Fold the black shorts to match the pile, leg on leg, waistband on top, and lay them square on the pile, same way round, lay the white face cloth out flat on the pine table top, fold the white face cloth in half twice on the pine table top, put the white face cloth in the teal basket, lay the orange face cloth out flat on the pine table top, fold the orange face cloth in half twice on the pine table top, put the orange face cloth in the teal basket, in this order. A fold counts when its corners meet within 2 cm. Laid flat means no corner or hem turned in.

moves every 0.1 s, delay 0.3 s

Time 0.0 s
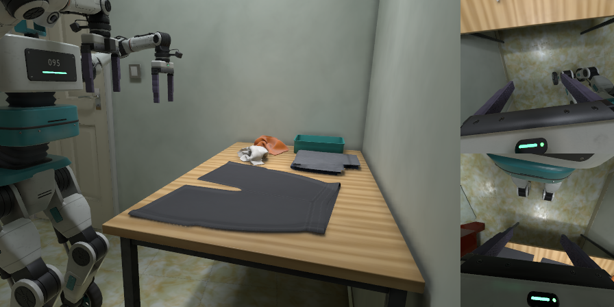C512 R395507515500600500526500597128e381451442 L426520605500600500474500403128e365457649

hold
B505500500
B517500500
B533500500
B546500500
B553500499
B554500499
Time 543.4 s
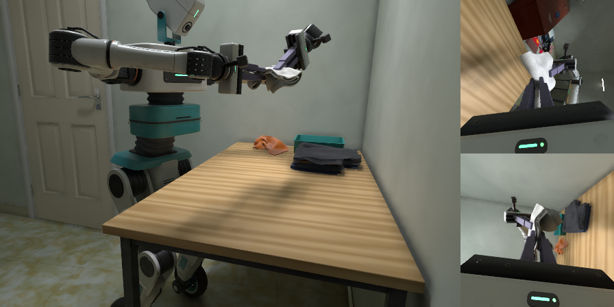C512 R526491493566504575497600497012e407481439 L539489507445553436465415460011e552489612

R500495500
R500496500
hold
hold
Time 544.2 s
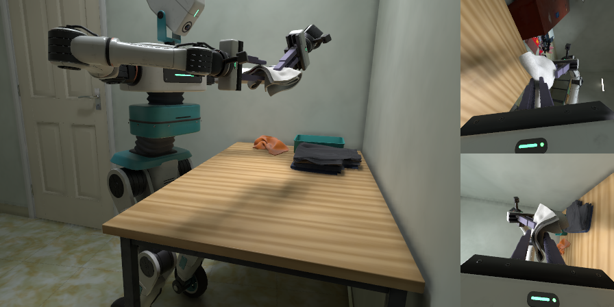C512 R526488494566504575498600497035e407480439 L539489507444553436465415460011e552489611

hold
R499499501
R497499502499500501503
R494498503497500502500
R492498505497500503504
R491498506497500503500
R491498506496500503503
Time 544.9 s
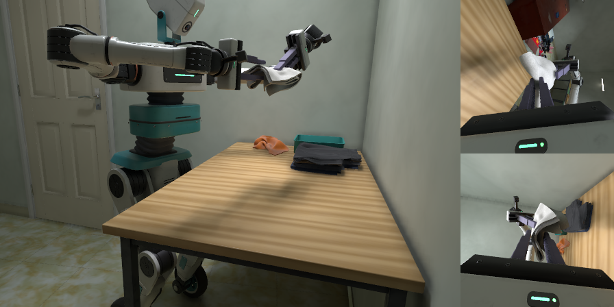C512 R525488494565505575497600496035e406480439 L539489507444553436465415460011e552489611

R491499507496500503500
R491499508497500503500
R490500508497500503500
R491500508497500502500
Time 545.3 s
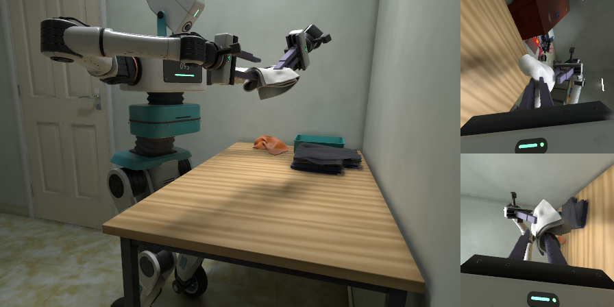C512 R521487497565512575492599491040e403476439 L539489507444553436465415460011e552489611

R492500507498500502500
R492501507498499502500
R494500506498499501500
R496500504499500501500
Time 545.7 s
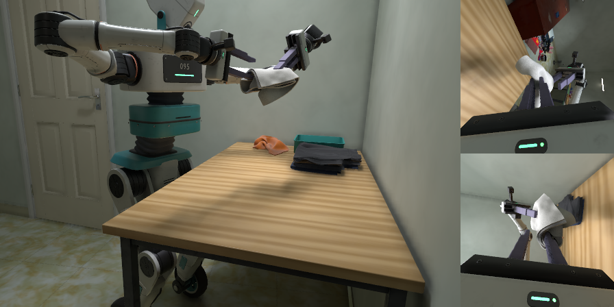C512 R517487500565518574488598487040e399472440 L539489507444553436465415460011e552489611

R498500502
hold
hold
hold
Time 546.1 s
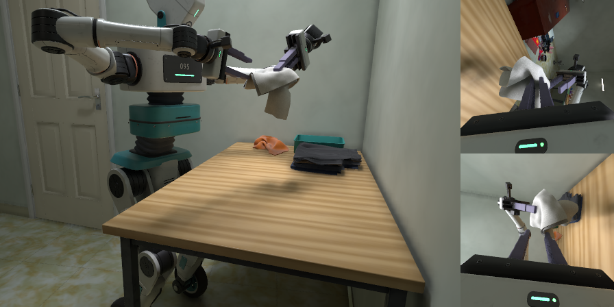C512 R515487503564521574486598484040e398471440 L539489507444553436465415460011e552489611

hold
hold
hold
hold
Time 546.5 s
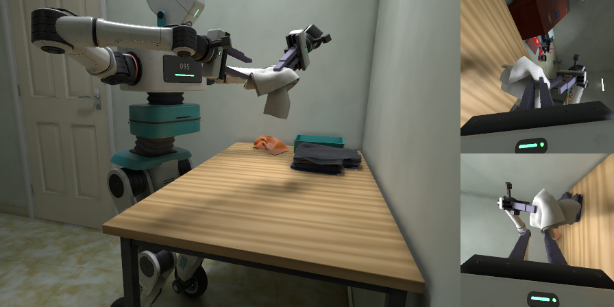C512 R515487503564521574486598485040e398471440 L539489507444553436465415460011e552489611

hold
hold
hold
hold
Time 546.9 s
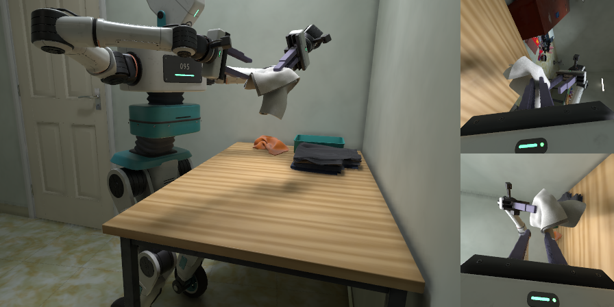C512 R515487503564521574486598485040e398471440 L539489507445553436465415460011e552489611

hold
hold
hold
hold
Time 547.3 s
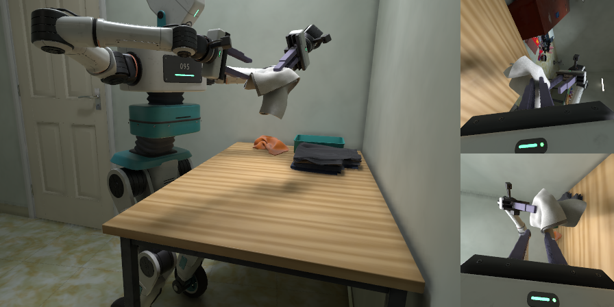C512 R515487503564521574486598485040e398471440 L539489507445553436465415460011e552489611

hold
hold
hold
hold
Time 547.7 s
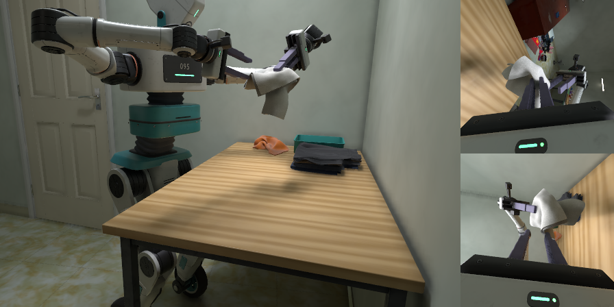C512 R515487503564521574486598485040e398471440 L539489507445553436465415460011e552489611

hold
hold
hold
hold
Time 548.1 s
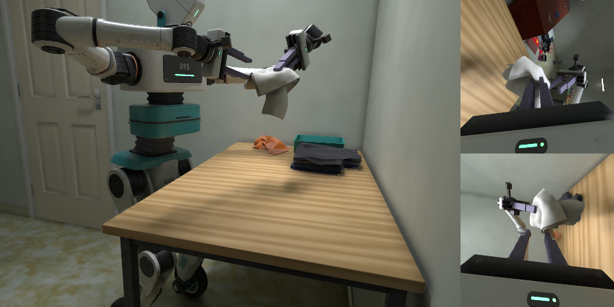C512 R515487503564521574486598485040e398471440 L539489507445553436465415460011e552489611

hold
hold
hold
hold
